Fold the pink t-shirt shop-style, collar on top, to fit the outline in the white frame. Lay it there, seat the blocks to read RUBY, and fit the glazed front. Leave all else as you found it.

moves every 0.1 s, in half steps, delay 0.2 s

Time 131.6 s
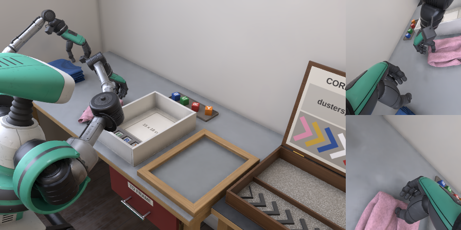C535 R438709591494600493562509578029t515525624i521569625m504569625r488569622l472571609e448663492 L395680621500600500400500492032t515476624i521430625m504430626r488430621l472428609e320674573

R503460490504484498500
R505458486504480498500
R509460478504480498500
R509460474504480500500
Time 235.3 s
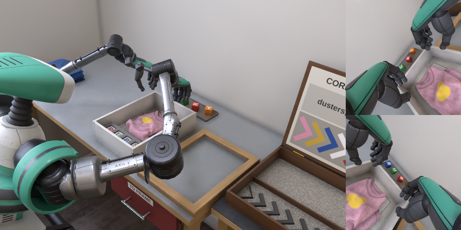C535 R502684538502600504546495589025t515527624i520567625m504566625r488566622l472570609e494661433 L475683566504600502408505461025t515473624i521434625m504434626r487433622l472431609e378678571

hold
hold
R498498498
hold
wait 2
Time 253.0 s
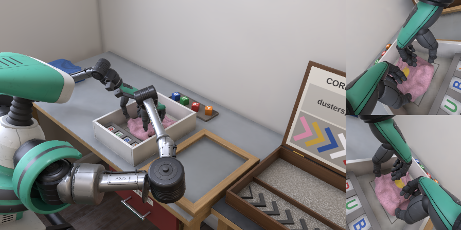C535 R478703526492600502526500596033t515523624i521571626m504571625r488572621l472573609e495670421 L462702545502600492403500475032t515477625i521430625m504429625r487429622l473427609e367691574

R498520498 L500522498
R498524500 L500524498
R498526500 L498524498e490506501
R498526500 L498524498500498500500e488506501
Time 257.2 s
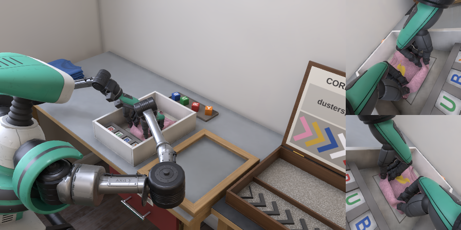C535 R477714526491600502527500596000t516538625i522553626m502550625r487547622l473549610e495674419 L461713544502600491403500474000t516461625i521446626m501450626r487453622l472451609e364695574

Lt505457476
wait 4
R500498500 L500496500
R500494500 L500492500
R498488498 L498490498500500498500
R498486498 L498488498t505457477
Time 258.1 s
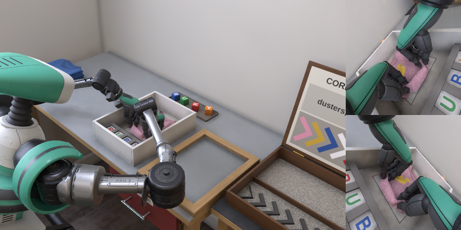C535 R477713526491600502527500596000t516538625i522553627m503548624r487547622l473549610e495673419 L462712544502600491403500474000t516461625i521446626m501450626r487453622l472451609e364695574

R496486496500500498500 L496486498
R496488496 L496486496
R494490496 L496488494i497525488
R494492494 L496490494
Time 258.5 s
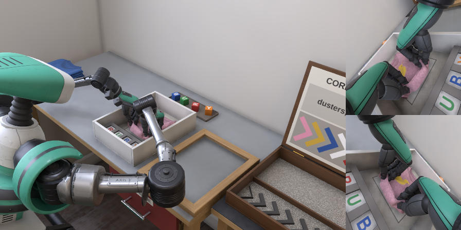C535 R476711526492600502527500596000t516538625i522553627m503548624r487547622l473549610e495672419 L461710544503600491403501474000t516460626i521445627m501450626r487453622l472451609e364694574

R494492492 L494492494
R494492492 L492494492
R492494492500498500500 L489496491
R489496491 L489496491
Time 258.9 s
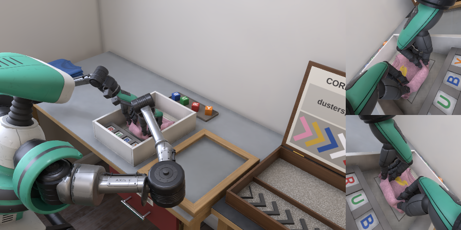C535 R475709524492600502527500596000t516538625i522553627m503548624r487547622l473549610e495672418 L460708542503600491403501474000t517460626i523445627m502451626r487453622l472451609e364694574

R491498490 L492498492
R494498492 L494498492
R496498496
hold
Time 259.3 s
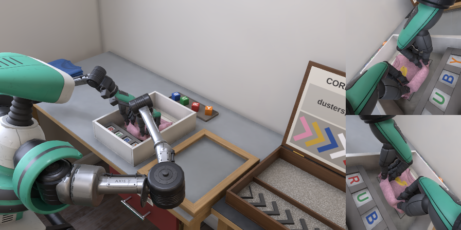C535 R474709523492600502526500597000t516538625i522553627m503548624r487547622l473549610e495672417 L458708541503600491403501474000t517460626i523445627m502451626r487453622l472451609e364694574

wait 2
R500500500502500500500 L500498500500500498500
R500498500506502498500 L500498500502500494500
R502496500510504497500 L500496502504498492500
R504496500512504495500 L500496504503496488500
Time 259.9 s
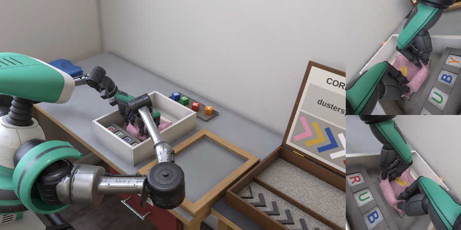C535 R473709523492600503526499597000t516538625i522553627m503548624r487547622l473549610e495672417 L458707541504600491403501474000t517460626i523445627m502451626r487453622l472451609e363694574

R504496502514504495500 L502494502503496486500
R504496502514504495500 L502496504505496486500
R504494502516504495500 L502496504505496484500
R504494502518504493500 L502496504505496484500i496526488
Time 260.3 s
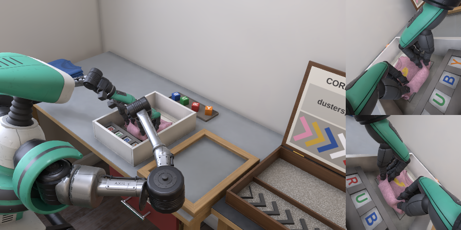C535 R474708523495599512529490595000t515539625i522553627m503548624r487547622l473549610e495673413 L459707541512599494404510472000t517460625i523445627m502451626r487453622l472451609e360695575

R504496502518504493500 L502494504505496482500
R504496502518504495500 L502494504505494482500t504458477
R506496502518504495500 L502496504505494482500
R506494502520506495500 L504496504507496482500
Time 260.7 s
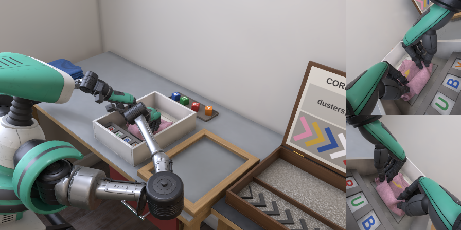C535 R475707524500597523531478593000t515539625i522554627m503548624r487547622l473549610e494675409 L460706542524597499407522470000t517460625i522445627m502451626r487453622l472451609e356697575

R504496502518506493500 L504496504507496484500e482504501
R504496502518504493500 L502496502505496484500t504458477
R504496504516504495500 L502496502505496484500m504513493
R504496502514504495500 L502498502503496486500
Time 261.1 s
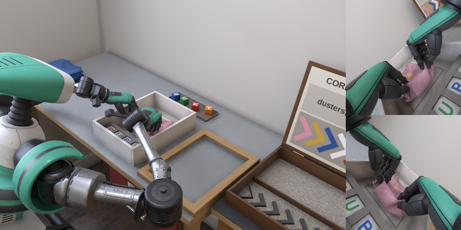C535 R476706525505593535533465588000t515539625i522554627m503548624r487547622l473549610e493677406 L461705543535593504412535468000t517459625i522445627m502450626r487453622l472451609e353698575

R502496502512502495500 L502496504503496488500
R502498500512502495500 L502496504503498488500
R502498500510502497500 L500498500504498492500
hold
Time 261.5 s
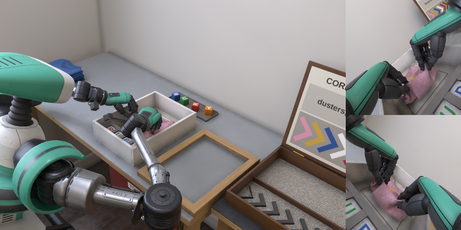C535 R477705526509589544533456583000t515539625i522554627m502548624r487547622l473549610e492679403 L462704544544589508416544467000t517459626i522444627m501450626r487453622l472451609e350700574

hold
hold
hold
hold
R498498498496500502500 L498498498498500502500
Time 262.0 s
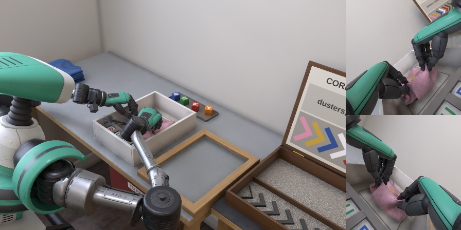C535 R478705526510588547533453582000t515539625i522554627m502548624r487547622l473549610e492679403 L462704544546588509418547467000t517459625i522444627m501450627r487453622l472451609e350701574

R496498496494498502500 L496498496498502504500
R492496494492498502500 L494496494498502506500
R492498492492498502500 L492496492496502508500
R492496492492498502500 L491496490496502508500
R494498492492498502500 L491498490496502508500
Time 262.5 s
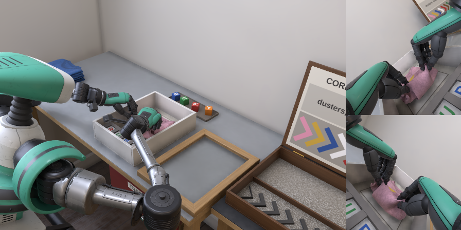C535 R477705525508590543533457584000t515539625i522554627m502548624r487547622l473549610e492678403 L461704543544590507416543468000t517459626i522444627m501450627r487453622l472451609e351700574

R492496492490498505500 L492498492497502510500
R492496492490498505500 L494496492497502510500
R492496492490498503500 L494496492498502508500
R492498492492498502500 L491496490498502508500
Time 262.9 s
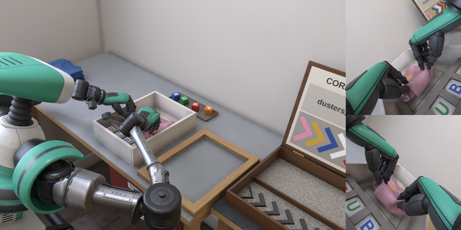C535 R475704523505593538533463587000t515539625i522554627m502548624r487547622l473549610e492676404 L459704542538593504413537468000t517459626i522444627m501450626r487453622l472451609e352698575

R492498492492498502500 L491498490496502508500
R492498492490498505500 L492496492497502510500
R492496492490498505500 L492498492497502510500
R492496492492498502500e500486506 L492498492496502508500
